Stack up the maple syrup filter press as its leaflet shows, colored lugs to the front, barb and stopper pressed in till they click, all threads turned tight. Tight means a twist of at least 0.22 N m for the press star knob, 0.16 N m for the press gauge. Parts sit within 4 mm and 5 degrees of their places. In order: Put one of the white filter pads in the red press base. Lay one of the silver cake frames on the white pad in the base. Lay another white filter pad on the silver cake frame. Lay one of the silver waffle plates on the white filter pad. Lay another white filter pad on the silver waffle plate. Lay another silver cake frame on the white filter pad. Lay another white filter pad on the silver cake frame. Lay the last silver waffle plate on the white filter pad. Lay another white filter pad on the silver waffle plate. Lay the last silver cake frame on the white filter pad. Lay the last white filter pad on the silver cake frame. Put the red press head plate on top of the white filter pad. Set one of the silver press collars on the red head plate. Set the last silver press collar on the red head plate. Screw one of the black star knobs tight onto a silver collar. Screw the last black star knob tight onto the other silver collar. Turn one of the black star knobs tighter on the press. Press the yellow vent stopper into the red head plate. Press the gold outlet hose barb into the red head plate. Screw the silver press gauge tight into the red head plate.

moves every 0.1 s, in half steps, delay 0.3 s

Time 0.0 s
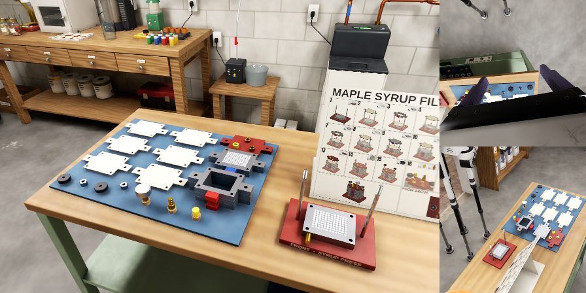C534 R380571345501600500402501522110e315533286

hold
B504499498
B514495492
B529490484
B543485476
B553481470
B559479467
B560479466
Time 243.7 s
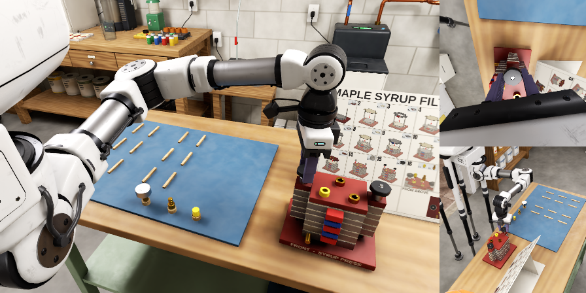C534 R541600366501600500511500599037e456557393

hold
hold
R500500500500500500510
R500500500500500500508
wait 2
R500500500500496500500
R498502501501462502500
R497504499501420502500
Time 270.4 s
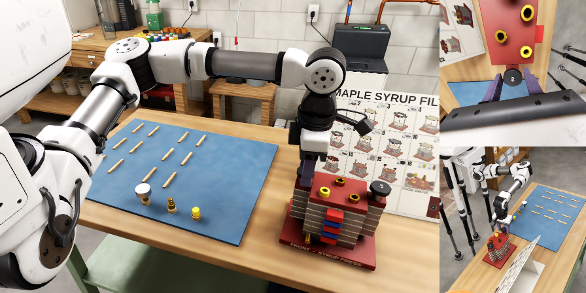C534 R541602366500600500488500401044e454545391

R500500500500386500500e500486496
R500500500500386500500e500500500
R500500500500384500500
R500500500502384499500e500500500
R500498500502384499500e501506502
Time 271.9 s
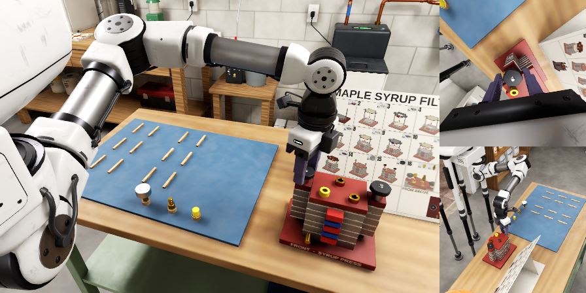C534 R541602366500600500570500572044e454535388

hold
hold
hold
hold
R500500500500530500500
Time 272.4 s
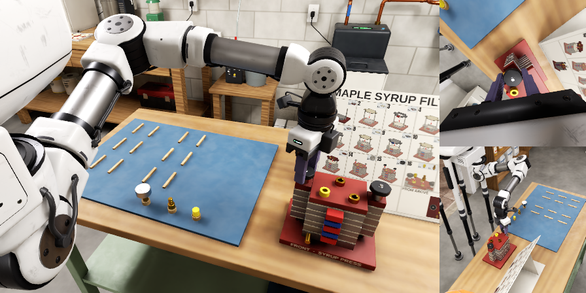C534 R541602366500600500570500571037e454535388

R500500500500572500500e501528511
R500500500500604500500
R500500500500612500500
R500500500501612502500
R500500500501612502500
R500500500501612502500
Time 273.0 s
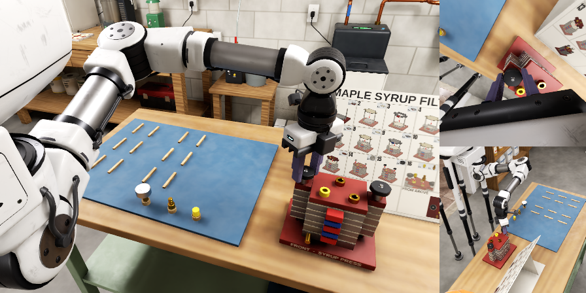C534 R541602366500600500593500537037e454539389

R500500500499612503500
R500500500501614502500
R500500500501614502500
R500502500501612502500e504524505
R500502500502612504500
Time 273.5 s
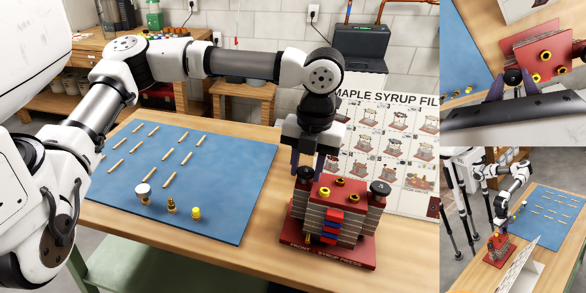C534 R541602366501600499577499436037e454546391

R500502500502614504500
R500502500503614501500
R500502500502614499500
R500502500501614502500e504522503
R500502500501614502500
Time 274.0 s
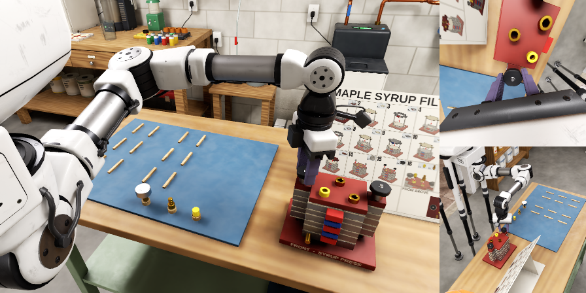C534 R541602366500600499499499400037e455551392

R500502500501612502500
R500502500500612500500
R500502500500614500500
R500502500500614500500
R500502500501614502500e500498500
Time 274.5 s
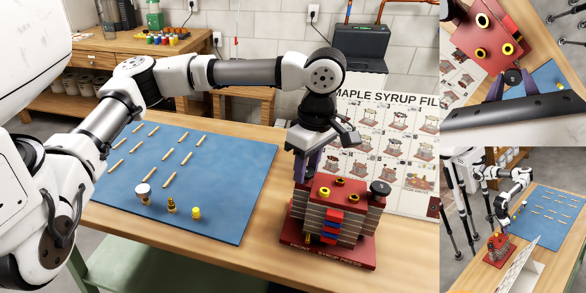C534 R541602366500600500417500445037e456555393

R501502502501614502500e499486498
R499502503501614502500
R499502503501592502500
R501502502501564502500
R501502502501546502500
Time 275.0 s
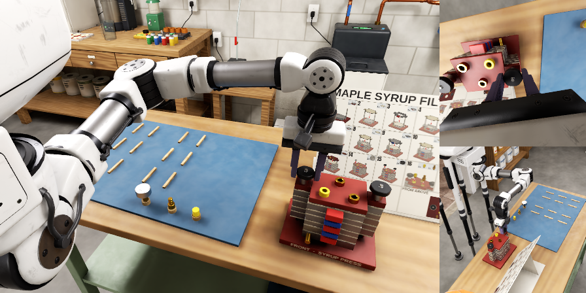C534 R541602366500600500407500538037e456556393

R501502502501540502500
R498502501501540502500
R498502501501538502500
R498502501501528502500
hold
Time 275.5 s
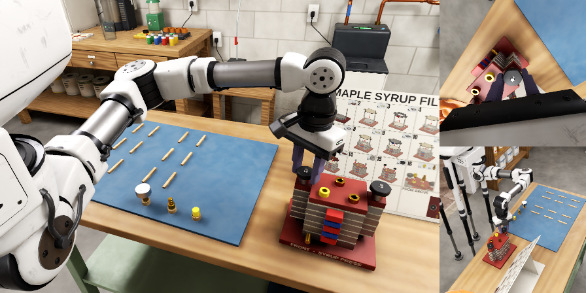C534 R541602366500600500442500582037e456557393

R498502501500504500500
hold
hold
R500502500500526500500
R500502500500548500500
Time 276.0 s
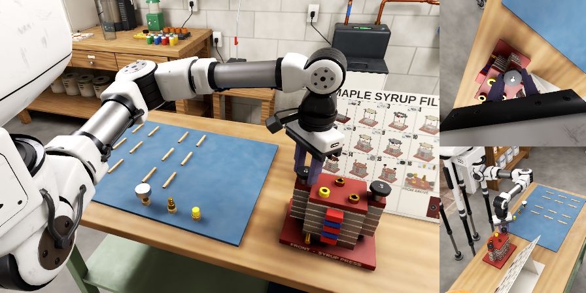C534 R541602366500600500460500592035e456557393

R500502500501542502500
R498500501501524502500
hold
hold
hold
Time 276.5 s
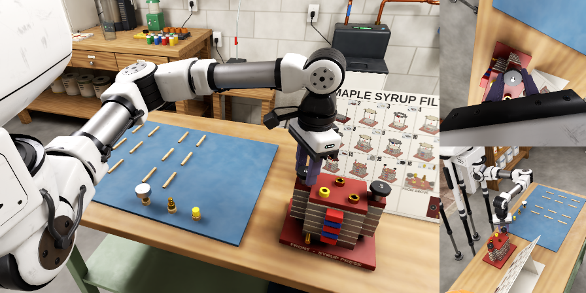C534 R541602366500600500479500598036e456558393

R500500500500504500512
hold
hold
hold
hold
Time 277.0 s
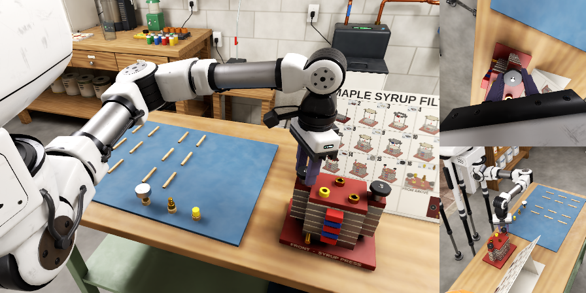C534 R541602366500600500481500598036e456558393

hold
R500496500500488500500
R500486500500454500500
R500476500500422500500
R500470500502402499500
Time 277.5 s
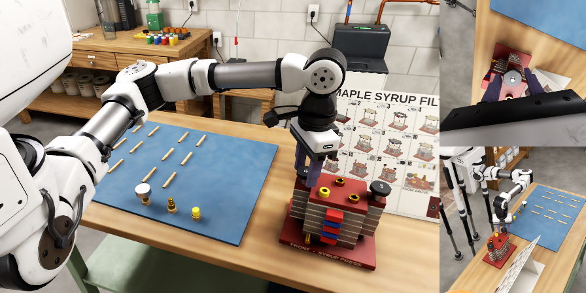C534 R541602366500600500482500598048e456558393

R504470498501396497500
R511474495499394498500
R519480493499392498500
R526488490500392500500
R529494486500392500500
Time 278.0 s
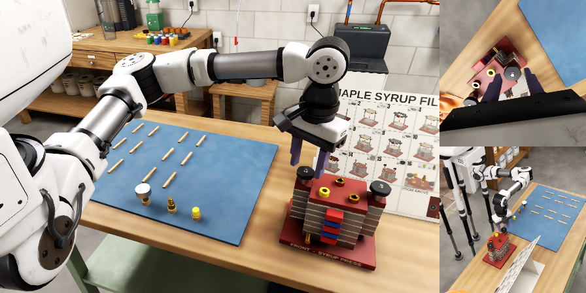C534 R541597366500600501427499568048e456552392

R529498486499392498500
R529500486499392498500
R528500489501394497500
R530498488500394500500
R530498488500392500500
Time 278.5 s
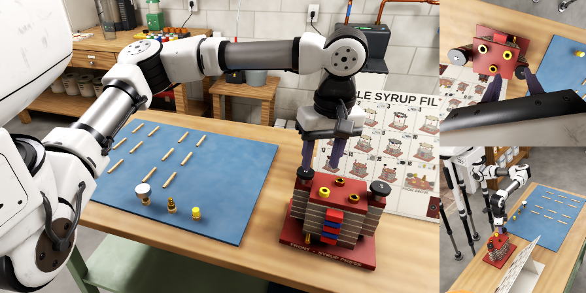C534 R547594364500600500402499481048e462546389

R529500486499392498500
R527500487501392497500
R530500488501392497500
R530500488500392500500
R530500488499394498500e527488483
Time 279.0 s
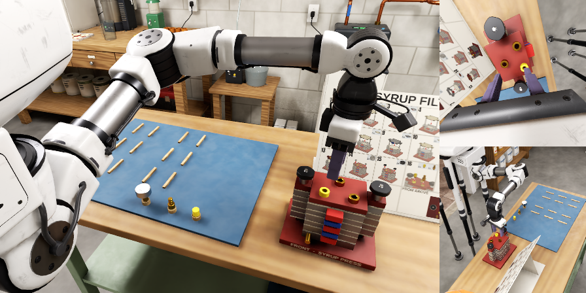C534 R554594361500600499456499410048e468540385

R530500488501394497500e528508489
R527500487501392497500e529512491
R529500486500392500500
R530500488500392500500
R529500486499394498500e527498483
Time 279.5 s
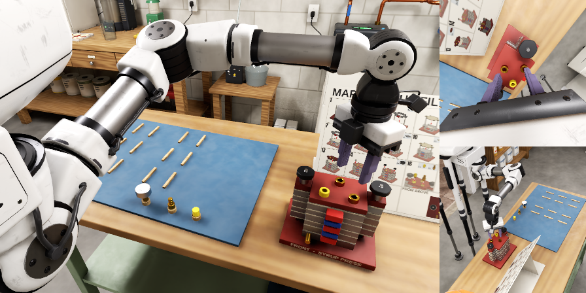C534 R562594358500600500546500411048e475537381

R528500489501394497500e525510488
R528502489499398498500
R527510487500416500500
R522520490500452500500
R516530492
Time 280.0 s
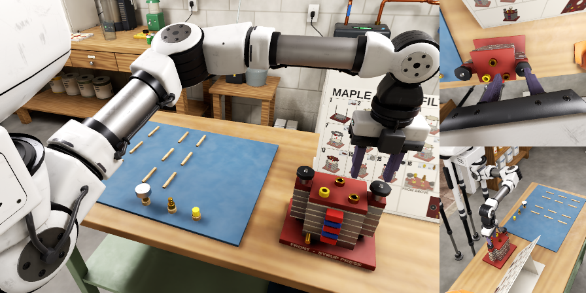C534 R569594354500600500599500485048e482538377

R508536498
R504532498
hold
hold
hold
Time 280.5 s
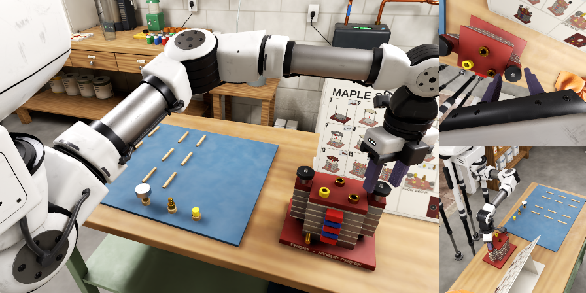C534 R574600352500600500597500523048e487540374

R500500500500500500476
hold
hold
hold
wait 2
R500500500500516500500
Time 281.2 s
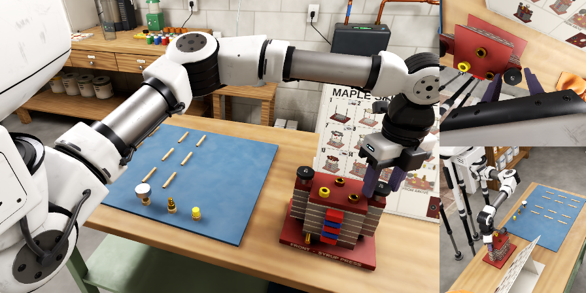C534 R574601352500600500597500523042e487541374

R500500500500558500500
R500500500500596500500
R500502500501614502500
R500502500501616502500
R500502500501616502500
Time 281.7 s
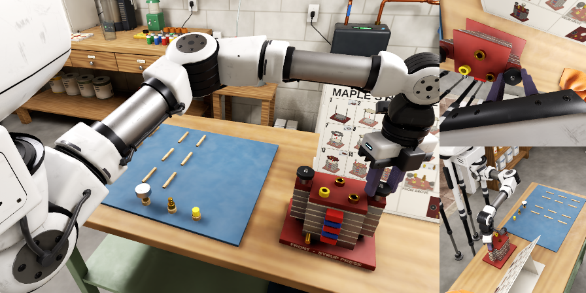C534 R574601352500600500600500508034e487541375

R500502500501616502500
R500502500501616502500
R500502500501616502500
R500502500501618502500
R500502500503618501500
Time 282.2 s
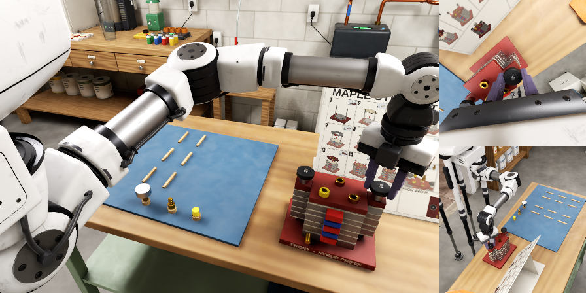C534 R574601352501600499561499420034e487545376

R500502500503616501500
R500502500503616501500
R500502500503618501500
R500502500503618501500
R500502500503618501500
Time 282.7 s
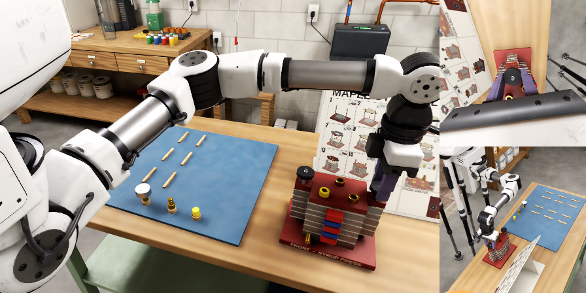C534 R574601352501600499465499406034e487549377

R500502500503618501500
R500502500503618501500
R500502500503616501500
R500502500503616501500
R500502500502618499500e503514501
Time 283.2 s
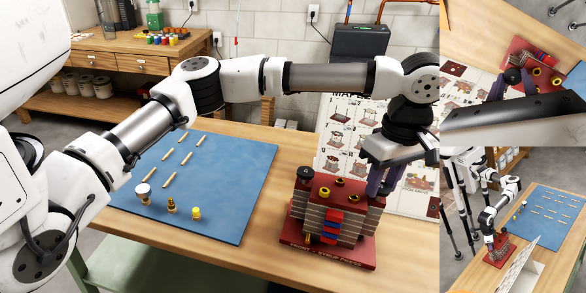C534 R574601352500600499402500480034e488552377

R498502501502618499500
R498502501503602501500
R500500500500496500500
hold
hold
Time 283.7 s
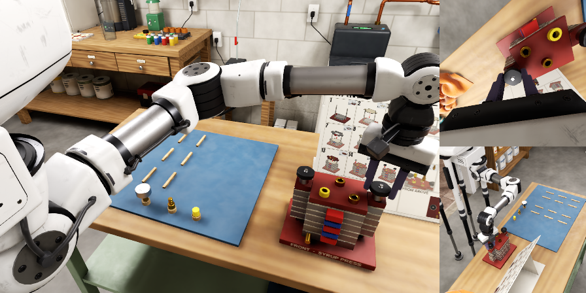C534 R574601352500600500430500571036e488554377

hold
hold
R500500500500528500500
R500500500500550500500
R500500500500544500500
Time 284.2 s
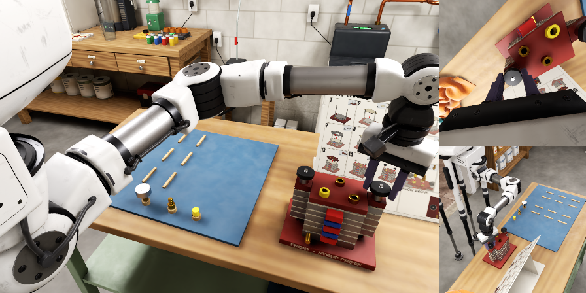C534 R574601352500600500428500569036e488554377

hold
hold
hold
R500500500500530500500
R500500500500552500500
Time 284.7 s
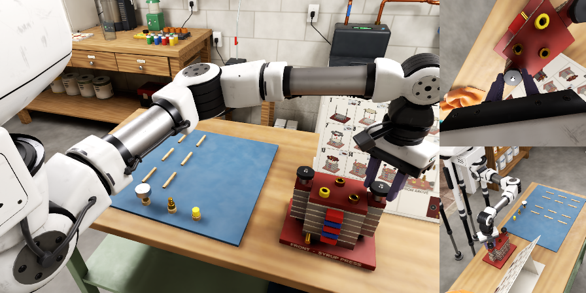C534 R574601352500600500446500584037e488555377

R500500500500546500500
hold
hold
hold
R500500500501528502500
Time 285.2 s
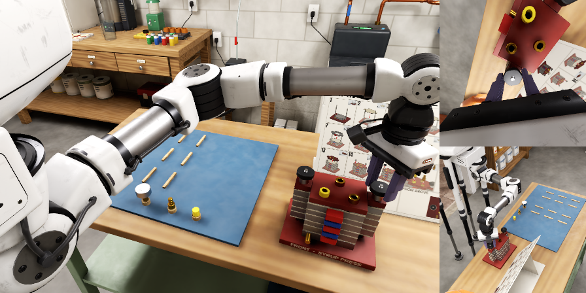C534 R574601352500600500469500595036e488555377

R500500500501552502500
R500500500500544500500
hold
hold
hold
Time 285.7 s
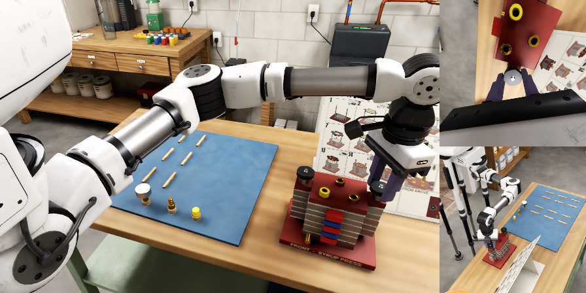C534 R574601352500600500490500600035e489555377

R498500501500504500511
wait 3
R500500500
hold
R499488498
R497466499
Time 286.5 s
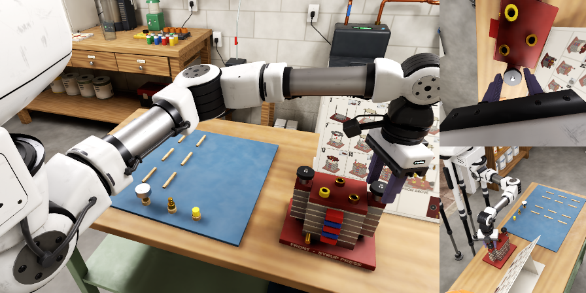C534 R574601352500600500492500600045e488555377

R482450504500494500500
R453450509500482500500
R428464516500462500500
R414480519500442500500e419464540
R410494520498426501500e411460537
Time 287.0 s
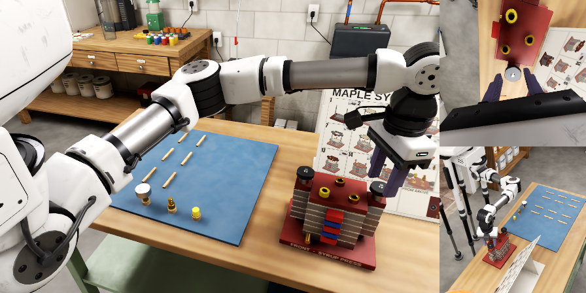C534 R573596352500600500492500600045e488552377

R407500519498420501500e408468534
R407502519498420501500
R409504518500420500500
R409508518500420500500
R409512518500422500500
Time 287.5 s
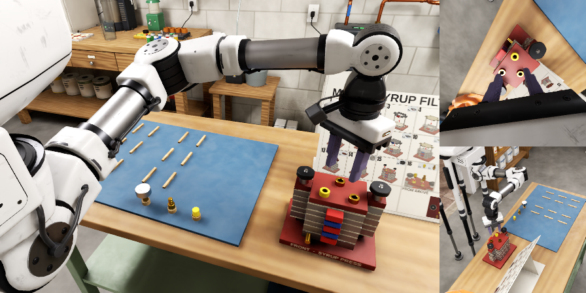C534 R552591357500600500445500584045e468545386

R410514520498422501500e410504516
R412518519498422501500e411510513
R412524519498422501500e408502506
R414528519500422500500
R415530518500420500500
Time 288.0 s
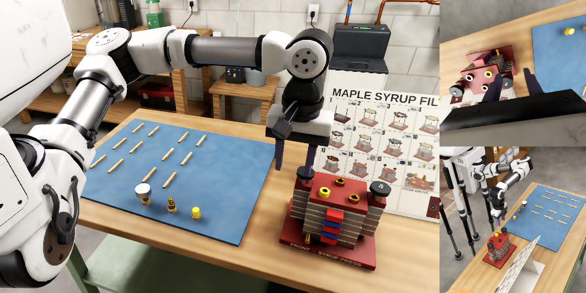C534 R530593361501600500405500530045e445542392

R415534518500420500500
R415538518500422500500
R417540517500422500500
R420542518500422500500
R420544518500422500500
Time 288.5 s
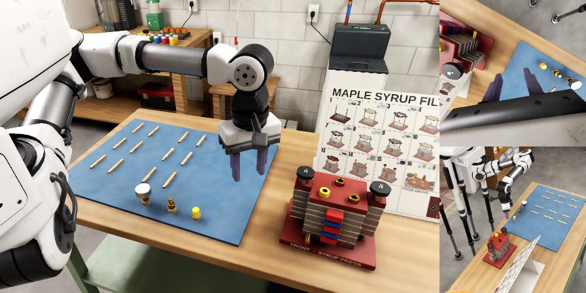C534 R508600366501600500408501462045e421541391

R424546516500432500500
R427552514500452500500
R443554511500474500500
R464548508
R485534505
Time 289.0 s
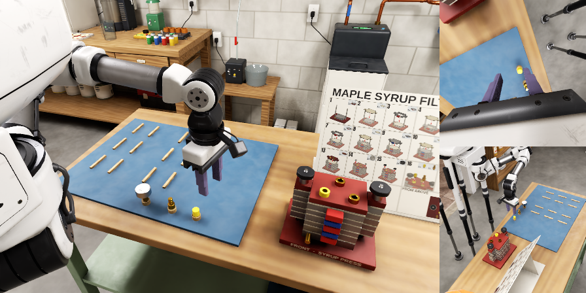C534 R488611370501600500450501413045e399540385

R495516503
hold
hold
R500522500
R501542502
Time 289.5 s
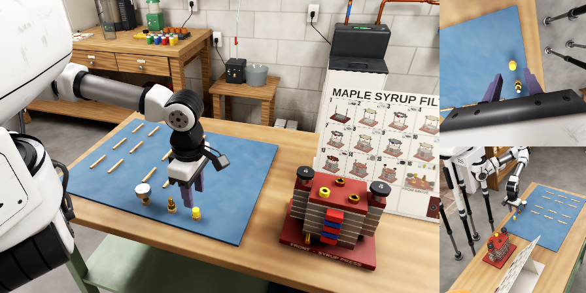C534 R479621372501600500461500408045e391545382

R501550502
R499544503
R498540501
R500534500
R500522500
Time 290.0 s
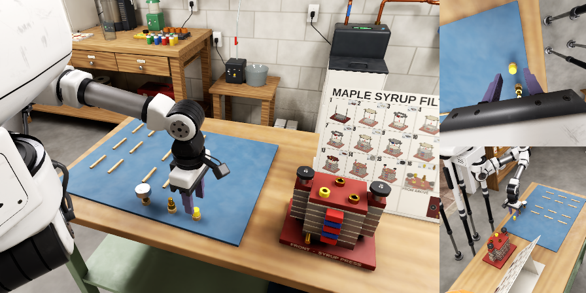C534 R479627372500600500461500408045e392547383

hold
hold
hold
R500500500501498502462
hold
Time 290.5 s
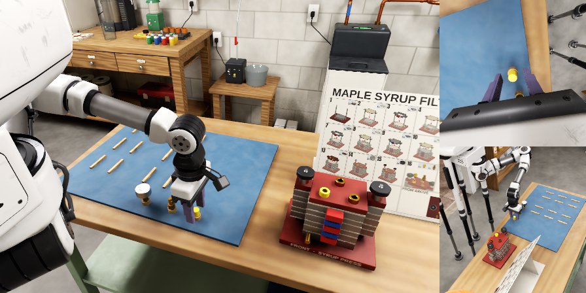C534 R479634372501600500461500408045e393551385

R500500500500500500500
hold
hold
hold
hold
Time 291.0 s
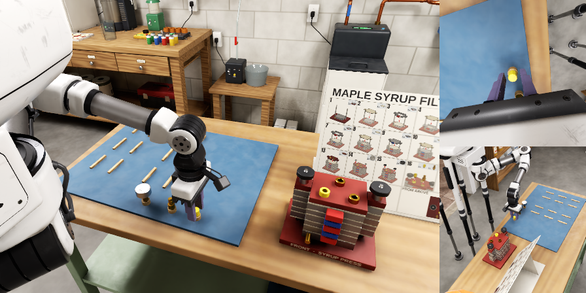C534 R479634372500600500461500408024e394551385

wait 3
R500478500
R500454500
R500426500
R502408499
R502394499
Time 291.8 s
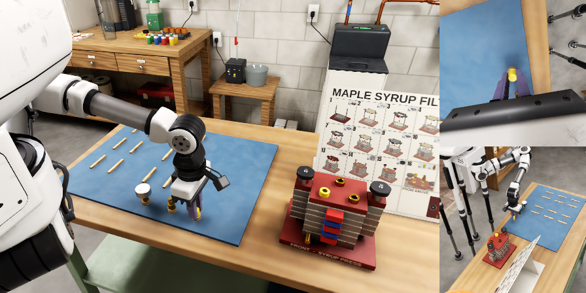C534 R479633372500600500461500408016e393550384

R502388499498500501500
R504386498e492478488
R511388495e505496502
R535402490e535486514
R564420485e569470525
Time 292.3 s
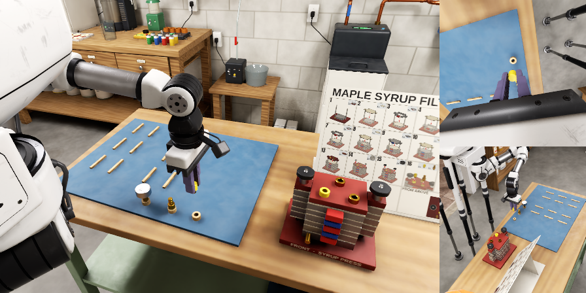C534 R480610372500600501461501408016e390539379

R590448480e602488543
R605476475e617500547
R612494474e621496536
R612498474e621490523
R612500474e624516524
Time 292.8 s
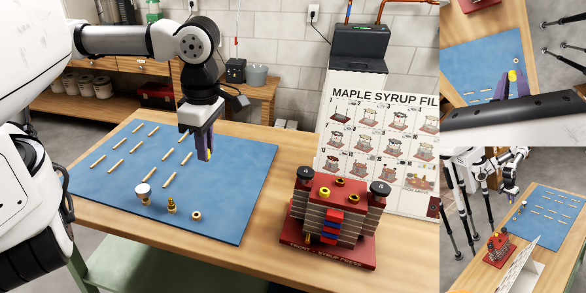C534 R491587369500600500461500408016e402535384

R613500473e623520517
R612502474e620514506
R610500475501498497500e611498492
R603500474
R594502478
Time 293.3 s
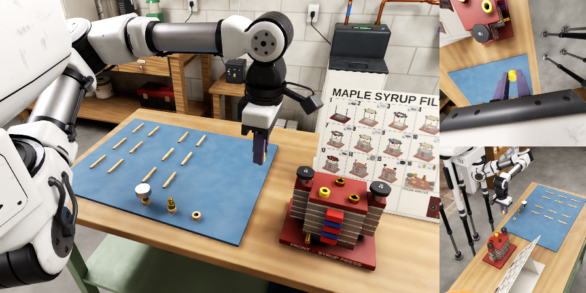C534 R518587363499600500461499408016e434537391

R576508482
R557514489
R537522494
R522526496
R510520498
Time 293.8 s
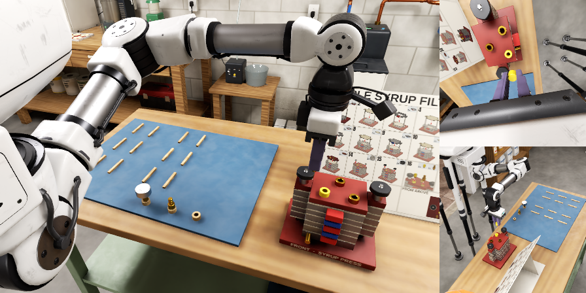C534 R543587357499600500462500408016e459536387

hold
hold
hold
hold
R501516502
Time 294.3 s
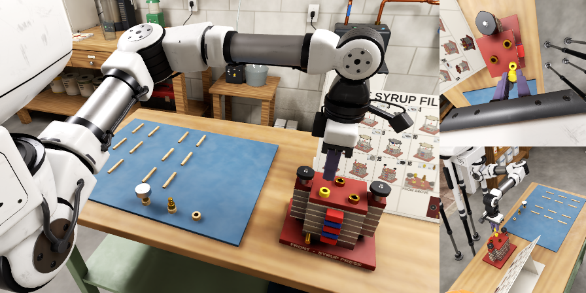C534 R548592356500600500462500408016e464539386

R501532502
R500534500
R500524500
R500514500
R500512500
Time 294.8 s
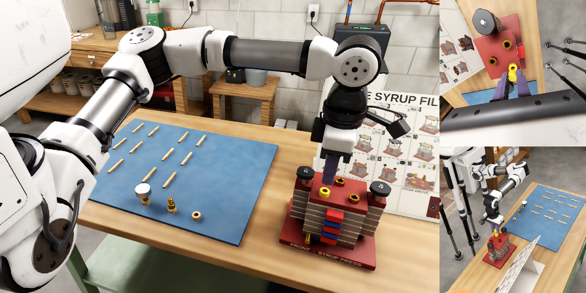C534 R548596356500600500462500408016e464540387

R500510500
R500510500
hold
hold
hold
